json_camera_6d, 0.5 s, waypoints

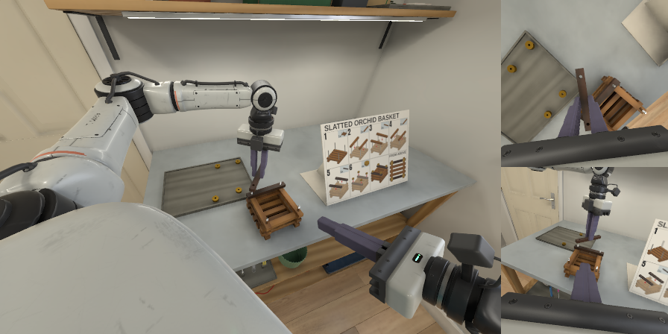R 167 129 374, -52 -16 84, 82 -37 43, 0. L 27 21 580, -1 76 65, 95 21 -24, 17. Base. Head 43 40. Camera 520, 0 -77 -64
{"right": {"position": [0.167, 0.129, 0.374], "rotation": [-0.243, -0.916, -0.319, 0.822, -0.369, 0.434], "gripper": 0.000}, "left": {"position": [0.027, 0.021, 0.580], "rotation": [0.318, -0.612, 0.724, 0.948, 0.212, -0.238], "gripper": 0.017}, "base": [0.000, 0.000, 0.000], "head": [0.751, 0.699]}

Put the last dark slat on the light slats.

{"right": {"position": [0.167, 0.129, 0.374], "rotation": [-0.243, -0.916, -0.319, 0.822, -0.369, 0.434], "gripper": 0.000}, "left": {"position": [0.086, 0.090, 0.497], "rotation": [0.844, -0.341, 0.415, 0.537, 0.543, -0.646], "gripper": 0.000}, "base": [0.000, 0.000, 0.000], "head": [0.750, 0.699]}
